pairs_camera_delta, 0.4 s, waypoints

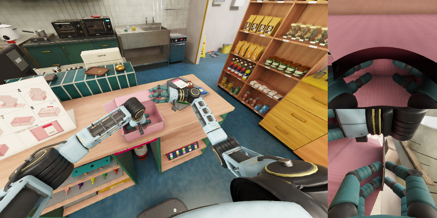R -63 -73 553, -99 0 -15, 13 -43 -89, 3, tips 18 -7 128, 19 12 129, -19 10 129, -19 -8 129. L -150 93 645, -14 44 89, -92 27 -28, 32, tips 18 25 110, 19 -23 109, -19 -28 113, -19 27 112. Base. Head -20 45. Camera 1387, 0 -71 -71

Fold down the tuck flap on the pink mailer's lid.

R: position x=+62 y=-20 z=+9 rotation rx=-15.0 ry=+4.4 rz=-4.2 grip=+19 thumb thumb_x=+0 thumb_y=-15 thumb_z=+2 index index_x=+0 index_y=+13 index_z=+1 middle middle_x=+0 middle_y=+13 middle_z=+1 ring ring_x=+0 ring_y=-16 ring_z=+1 | L: position x=+0 y=+4 z=+5 rotation rx=+0.4 ry=-0.1 rz=-0.1 grip=+7 thumb thumb_x=+0 thumb_y=+2 thumb_z=+2 index index_x=+0 index_y=-4 index_z=+3 middle middle_x=+0 middle_y=+0 middle_z=+0 ring ring_x=+0 ring_y=+0 ring_z=+0 | base forward=+0 left=+0 turn_left=+0.0
